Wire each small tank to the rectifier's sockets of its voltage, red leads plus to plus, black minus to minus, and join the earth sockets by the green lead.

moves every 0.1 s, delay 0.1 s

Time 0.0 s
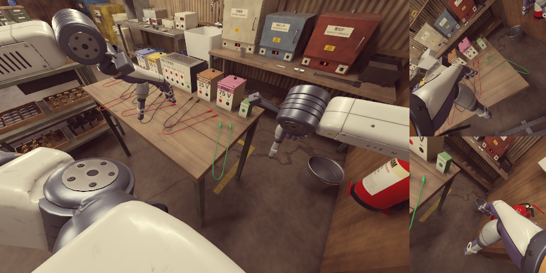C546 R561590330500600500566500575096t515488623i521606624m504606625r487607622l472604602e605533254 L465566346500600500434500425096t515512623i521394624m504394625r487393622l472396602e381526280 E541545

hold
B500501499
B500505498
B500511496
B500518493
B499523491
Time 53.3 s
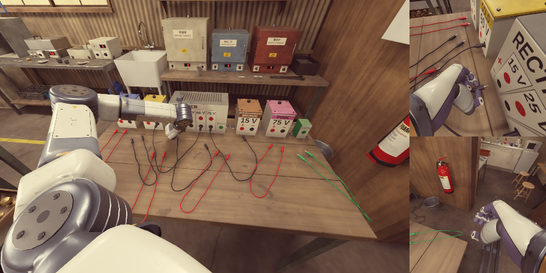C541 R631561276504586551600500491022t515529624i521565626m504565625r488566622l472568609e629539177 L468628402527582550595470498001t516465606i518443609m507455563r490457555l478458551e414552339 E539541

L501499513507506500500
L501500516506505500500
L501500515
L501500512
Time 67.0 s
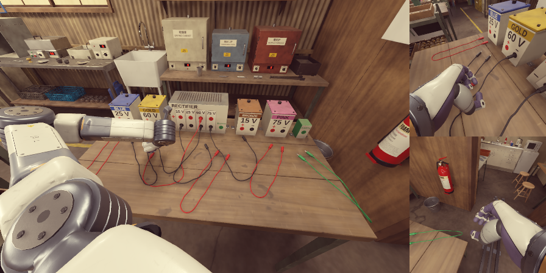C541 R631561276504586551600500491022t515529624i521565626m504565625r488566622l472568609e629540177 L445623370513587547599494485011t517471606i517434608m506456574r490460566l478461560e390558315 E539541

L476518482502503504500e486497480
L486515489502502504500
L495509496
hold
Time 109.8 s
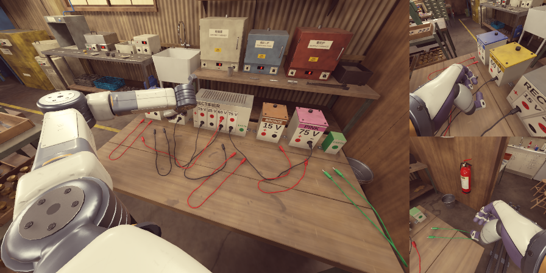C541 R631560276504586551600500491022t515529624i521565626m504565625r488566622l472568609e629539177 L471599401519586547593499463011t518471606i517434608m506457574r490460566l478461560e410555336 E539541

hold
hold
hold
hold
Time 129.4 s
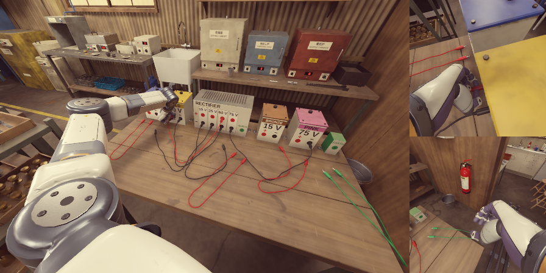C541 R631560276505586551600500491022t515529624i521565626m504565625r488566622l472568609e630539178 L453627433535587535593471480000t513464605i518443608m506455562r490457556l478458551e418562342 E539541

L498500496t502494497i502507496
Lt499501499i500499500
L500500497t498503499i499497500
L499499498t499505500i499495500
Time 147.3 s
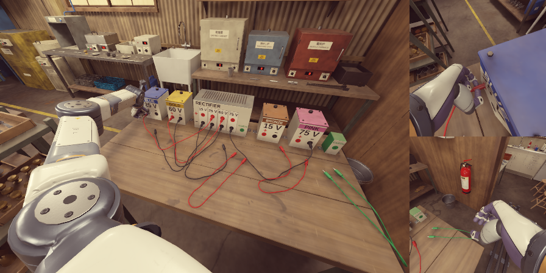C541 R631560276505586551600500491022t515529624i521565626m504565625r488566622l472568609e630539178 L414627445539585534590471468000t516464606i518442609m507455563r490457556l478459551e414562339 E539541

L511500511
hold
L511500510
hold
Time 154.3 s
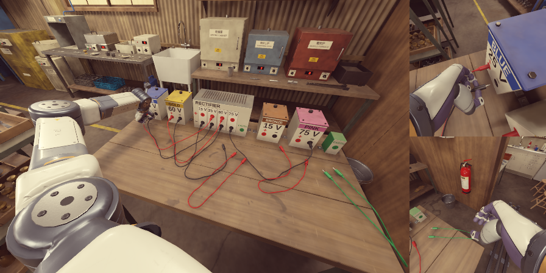C541 R631560276504586551600500491022t515529624i521565626m504565625r488566622l472568609e629539177 L424627434537586535592471475001t517466606i518444608m506455562r490457556l478458551e406559333 E539541

L502500508
L501500506
L502500505
hold
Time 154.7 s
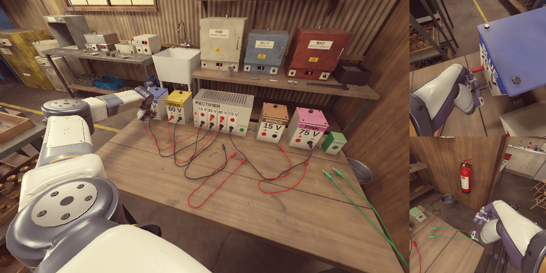C541 R631560276504586551600500491022t515529624i521565626m504565625r488566622l472568609e629539177 L425627437537586535592471475001t517466606i518444608m506455562r490457556l478458551e409560335 E539541

L501500502t502492496i502508496m500500501
L501501502t502490495i502510495
Lt502489494i502511494
Lt502487494i502512493
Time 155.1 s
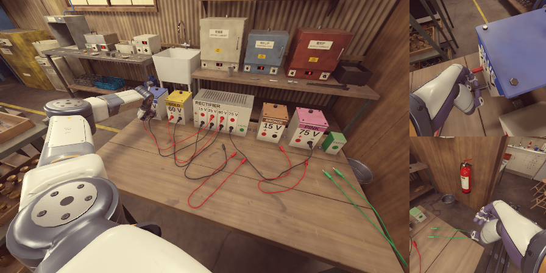C541 R631560276504586551600500491022t515529624i521565626m504565625r488566622l472568609e629539177 L425627437537586535592471475001t517465606i519444608m506455563r490457556l478458551e409560336 E539541

Lt503486493i503514492
Lt503484492i503515491
L502500502t504478486i505521485l500500501
L504500504t505475483i506523482
L507500507
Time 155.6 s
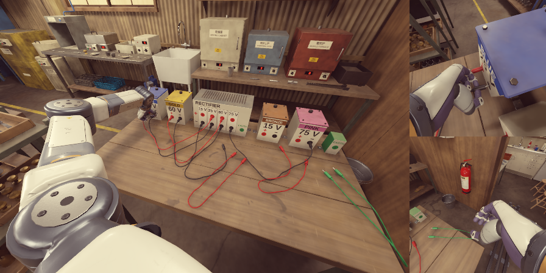C541 R631560276504586551600500491022t515529624i521565626m504565625r488566622l472568609e629539177 L425627437537586535592471475001t516465606i519444608m506455563r490457556l478458551e410560336 E539541

L508500509t505475483l501500500
L508499509i506524481
L508499510
L509500511
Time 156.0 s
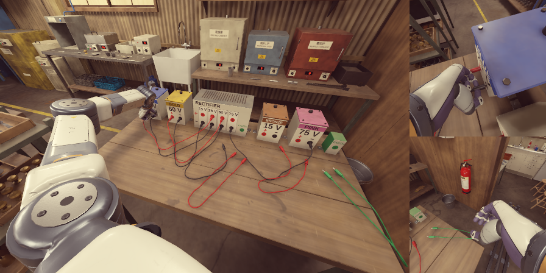C541 R631560276504586551600500491022t515529624i521565626m504565625r488566622l472568609e629539178 L426627440536587535593471475000t516464606i518443608m506455563r490457556l478458551e413560338 E539541

L510500511
L510500512
hold
L510500511
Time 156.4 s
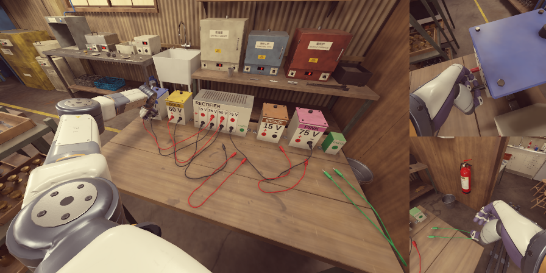C541 R631560276504586551600500491022t515529624i521565626m504565625r488566622l472568609e629539178 L427627441535587535593472477000t515464606i518443609m506455563r490457556l478458551e414561340 E539541

hold
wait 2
L504501504
L499501498t505481488i505520486
L498501496t502493496i502508496
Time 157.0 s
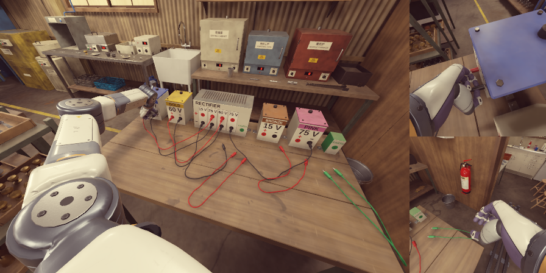C541 R631560276504586551600500491022t515529624i521565626m504565625r488566622l472568609e629539178 L426627440535586536593472476000t515464606i518443609m506455563r490457556l478458551e413560338 E539541

L499501497499501499500t499501500i500499500
Lt499503500i500497500
L499499498t498505500i499495499
L497493497500501500500t500509501i499491498m500501505r500502504l501502502
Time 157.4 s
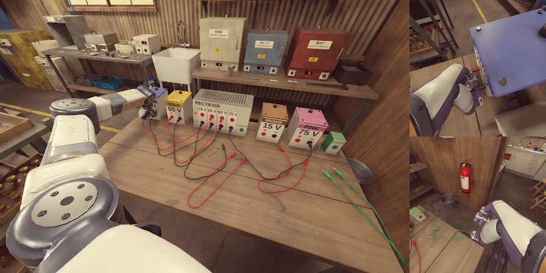C541 R631560276504586551600500491022t515529624i521565626m504565625r488566622l472568609e629539177 L426627439536587535593471475003t515466606i518441609m506455563r490457556l478458551e411560337 E539541

L496485494500502500500t502505500m500502507r500501503l501503503
L501474486501504501500i499494499m500502507r500502507l500501504
L510468477502505502500i499500500m500500506r500500504l500501503
L525472470503506502500i500502500m500499504r500500504
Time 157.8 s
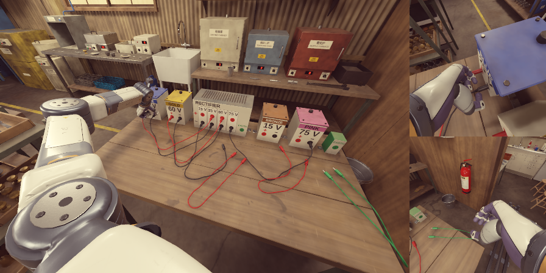C541 R631560276504586550600500491022t515529624i521565626m504565625r488566622l472568609e629539177 L426620435536587534592473472012t516472606i517432607m506457570r490459561l478460555e405557332 E539541

L539483468503506502500t501500500m500499503r500500502l500500502
L547494467503507502500r500500502l501500502
L549500468502506502500r500500502
L549501469502506502500l501500502
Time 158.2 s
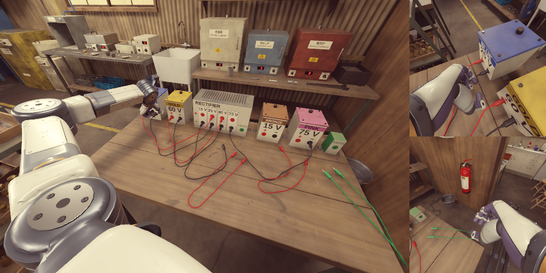C541 R631560276504586551600500491022t515529624i521565626m504565625r488566622l472568609e629539177 L440613422536586535590477463012t517472606i517434608m506456574r490459564l479461557e400556327 E539541

L550501469502506502500r500501501
L550501469502506502500r500501501l500500502
Re500501500 L551502468502506503500l500500501e511500510
L550502469502506503500e514499513
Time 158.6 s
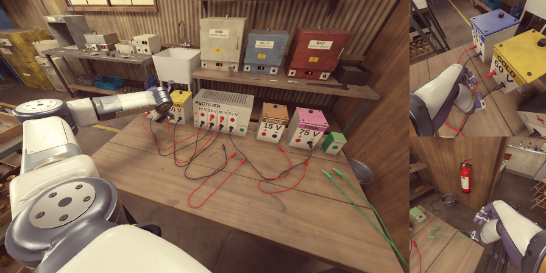C541 R631560276504586551600500491022t515529624i521565626m504565625r488566622l472568609e629539177 L460614410536586535588481455012t517472606i517434608m506456574r490460566l479461559e402557330 E539541

L550501469503506502500
L549502469502505502500
L549501468502505502500
L550501469502506502500
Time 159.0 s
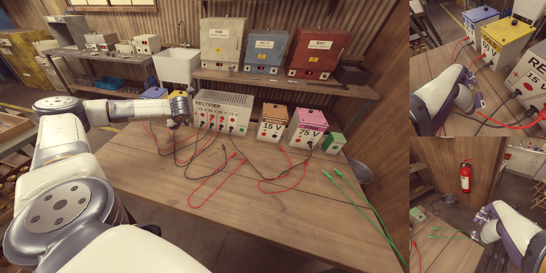C541 R631560276504586551600500491022t515529624i521565626m504565625r488566622l472568609e629539177 L480614397536586536585486448012t517472606i517434608m506456574r490460566l479461560e411558336 E539541

L550501468502506502500
L549502469502506503500e537502521
L549501468503506503500
L549501469503506502500
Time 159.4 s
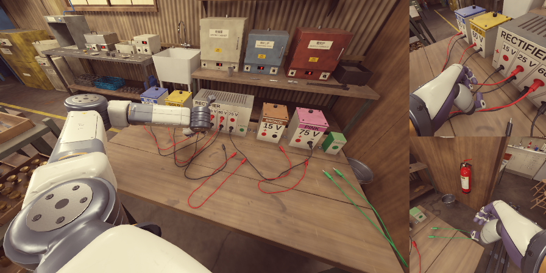C541 R631560276504586550600500491022t515529624i521565626m504565625r488566622l472568609e629539177 L500615385536586535580491441012t517472606i517434608m506456574r490460566l479461560e425559345 E539541

L549502469502506502500
L549504469502505502500
L548508470502505503500
L541519474502506503500e549506508
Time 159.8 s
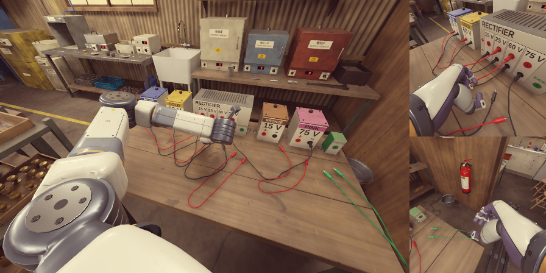C541 R631560276504586551600500491022t515529624i521565626m504565625r488566622l472568609e629539177 L519616372536586536576496435012t517472606i517434608m506456574r490460566l479461560e444562350 E539541

L532528480502506502500e542504504
L518528488502504501500e525504502
L507523495
L501514499500501500500
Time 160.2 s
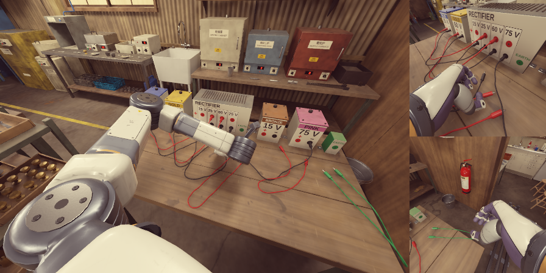C541 R631560276504586551600500491022t515529624i521565626m504565625r488566622l472568609e629540177 L530626365535586536572500430012t517472606i517434608m506456574r490460566l479461560e456564352 E539541

hold
hold
hold
hold
hold
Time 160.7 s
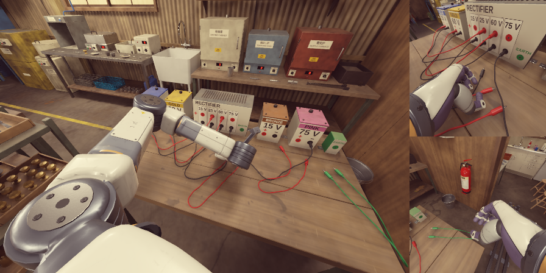C541 R631560276504586551600500491022t515529624i521565626m504565625r488566622l472568609e629539177 L530628365536586536571500430012t517472606i517434608m506456574r490460566l479461560e456565352 E539541

L504504505500501501500
L509508509
L510514510
L508516508501501500500
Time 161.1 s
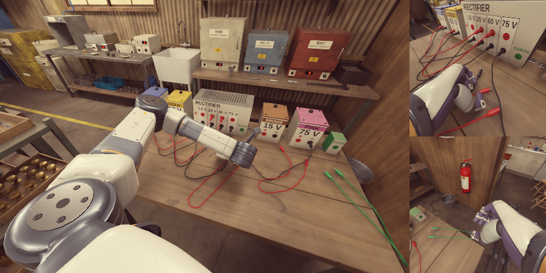C541 R631560276504586551600500491022t515529624i521565626m504565625r488566622l472568609e629539177 L533630368535587536571500429012t517472606i517434608m506456574r490460566l479461560e459566351 E539541

L504517505
L502515502t500495500i501505500
L500511500
Li500505500
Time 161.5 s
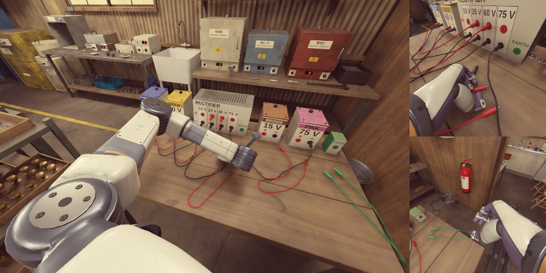C541 R631560276504586551600500491022t515529624i521565626m504565625r488566622l472568609e629539177 L534636369536586536570501429007t517469606i518437608m506456574r490460566l479461560e460569351 E539541

L500502500i500505500
Li500505500
Lt500498500i501505500
Lt500500499i500502499
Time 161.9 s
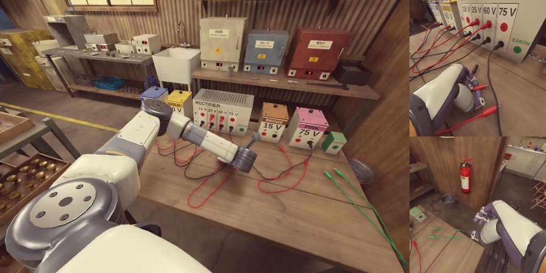C541 R631560276504586551600500491022t515529624i521565626m504565625r488566622l472568609e629539177 L534637369536586536570501429002t518467606i518442608m506456574r490460566l479461560e460569351 E539541

Lt501493497i502508496m500500498r500500498l500500498
L499501499t501487493i502513492m500500497r500500497l501500497
L497498497t501487494i502513493m500500497r500500497
L495497495t500491497i499508496m500500497r500500497l501499497
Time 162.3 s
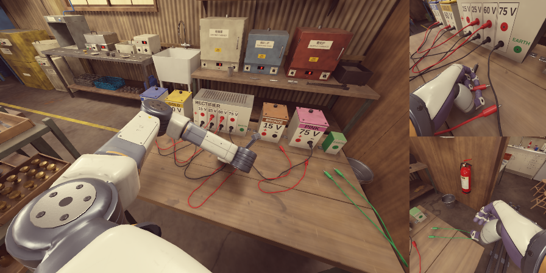C541 R631560276504586551600500491022t515529624i521565626m504565625r488566622l472568609e629539177 L534637369536586536570501429001t517466606i524444608m506456571r490460563l479461557e460569351 E539541

L496497496t501492497i496506497m500500497r500500497
Lm500500497r500500497l500500498
Li500507496m500500497r500500497l500500498
L500500500m500500497l500500498
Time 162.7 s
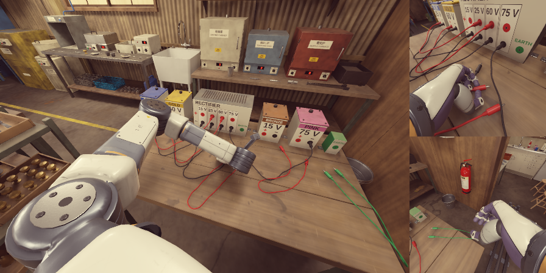C541 R631560276504586551600500491022t515529624i521565626m504565625r488566622l472568609e629539177 L533636368536586536570501429001t517466607i520444608m506456567r490460560l479460554e459569351 E539541

Lm500500497r500499497l500499498
hold
L499495499m500499498l500499498
L498488498499499499500
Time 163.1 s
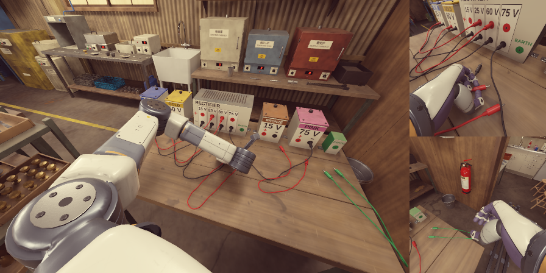C541 R631560276504586551600500491022t515529624i521565626m504565625r488566622l472568609e629539177 L532635367536586536570501429001t517466607i519444608m506456564r490459557l478459552e459568351 E539541

L496475496m500499498r500499499l500499499
L493464494499498499500
L488456496499497499500
L483455502499495498500r499499499
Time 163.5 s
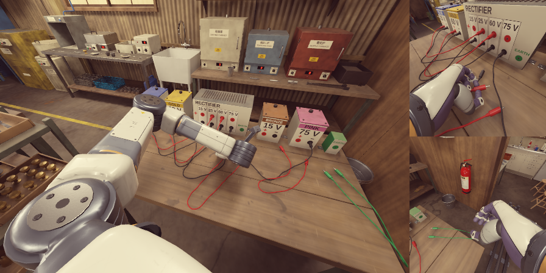C541 R631560276504586551600500491022t515529624i521565626m504565625r488566622l472568609e629539177 L530623366536586536572499431001t517466607i519444608m506455563r490458556l478458551e455563352 E539541

L476463515498492496500t501491495i501509495
L470475529496489495500t501490495r500499499
L466486539496487494500t501493496i501507496
L465492543496487493500
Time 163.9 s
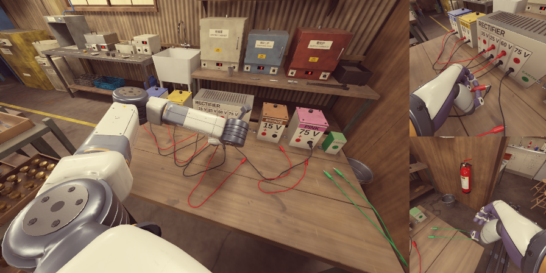C541 R631560276504586551600500491022t515529624i521565626m504565625r488566622l472568609e629539177 L519611375537585537580491441001t517466606i519444608m506455562r490457556l478458551e442558350 E539541

L465493543496487493500
L466493542496487494500
L466493543496487494500
L466494543496487494500e480494493
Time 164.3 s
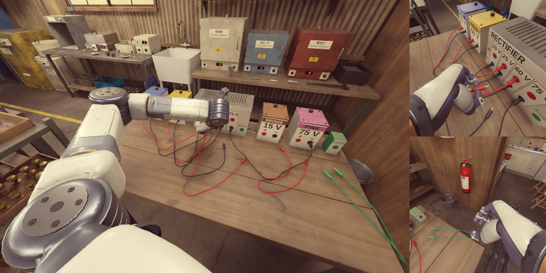C541 R631560276504586551600500491022t515529624i521565626m504565625r488566622l472568609e629539177 L505609392537584539588481457001t517466606i519444608m506455562r490457556l478458551e430557347 E539541

L468499540496488494500
L471507534497488494500
L480514523498491496500
L490517512499494498500
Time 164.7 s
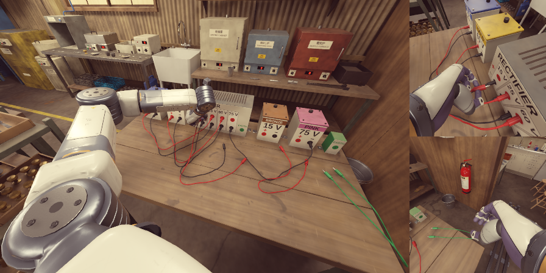C541 R631560276504586551600500491022t515529624i521565626m504565625r488566622l472568609e629539177 L494611406538583541592472472001t517466606i519444608m506455562r490457556l478458551e426557345 E539541

L498513504i501508496
L500507500500499499500t501493497i501507496
hold
hold
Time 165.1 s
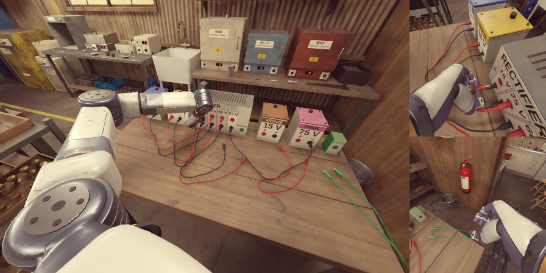C541 R631560276504586551600500491022t515529624i521565626m504565625r488566622l472568609e629539177 L493614407538583541592471474001t517466606i519444608m506455562r490457556l478458551e426558345 E539541

hold
hold
L502499507498499501500
L504499514496498501500
L505499516497498501500
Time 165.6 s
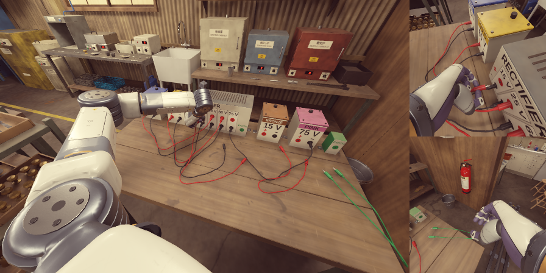C541 R631560276504586551600500491022t515529624i521565626m504565625r488566622l472568609e629539177 L494614408537584540593471476001t517466606i519444608m506455562r490457556l478458551e428558346 E539541

L504500514
L503499511
L502499509
L502500506
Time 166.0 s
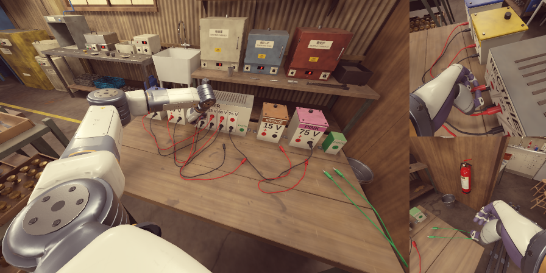C541 R631560276504586551600500491022t515529624i521565626m504565625r488566622l472568609e629539177 L495614413536585539593471478001t517466606i519444608m506455562r490457556l478458551e432558347 E539541

L502500504
L501500503
hold
L501500502t501492496i502508495
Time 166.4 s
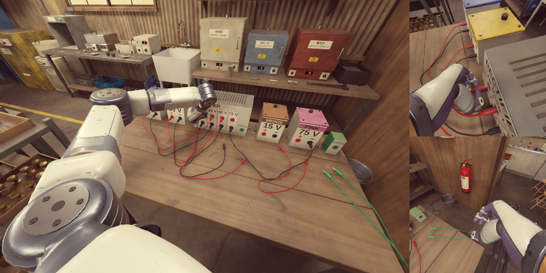C541 R631560276504586551600500491022t515529624i521565626m504565625r488566622l472568609e629539177 L496614415536585539593471478001t516466606i519444608m506455562r490457556l478458551e433558348 E539541

Lt501491495i502510494
Lt501489495i502511494
Lt501488494i502513493
Lt502486493i503514491
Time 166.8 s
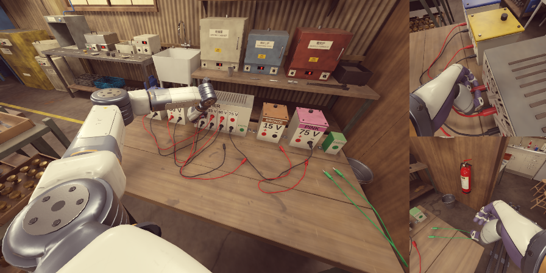C541 R631560276504586551600500491022t515529624i521565626m504565625r488566622l472568609e629539177 L496614415536585539593471478001t516466606i519444608m506455562r490457556l478458551e433558348 E539541

L501500502t503479487i504520485m500500501r500500501
L503500503t504476484i504523481
L504499505t505475483i505524480r499500500
L504499507
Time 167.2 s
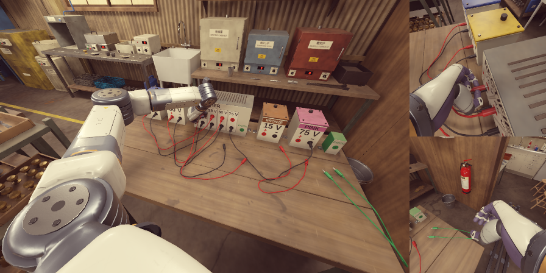C541 R631560276504586551600500491022t515529624i521565626m504565625r488566622l472568609e629539177 L496614416536585539593471478001t515465606i519444608m506455563r490457556l478458551e434558348 E539541

L505499509m500500499
L505499510
L506500510
L505499511
